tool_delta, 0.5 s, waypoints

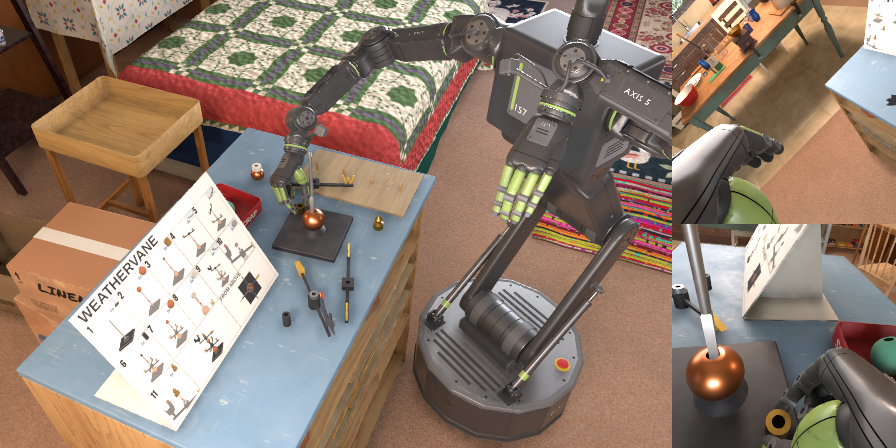R -104 1026 1140, 31 88 -37, -75 -1 -67, 11, tips 15 26 125, 16 60 126, 7 44 74, -10 40 65, -21 39 59. L 298 669 778, 0 100 0, 59 0 81, 96, tips 15 12 123, 21 -106 124, 4 -106 125, -13 -107 122, -28 -104 102. Base. Camera 1059, -1 69 72, 100 1 0

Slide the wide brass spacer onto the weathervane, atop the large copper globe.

R513500477500500500489t501510497i501490497m500500494r500500495l501501496 L500500500 B500500500
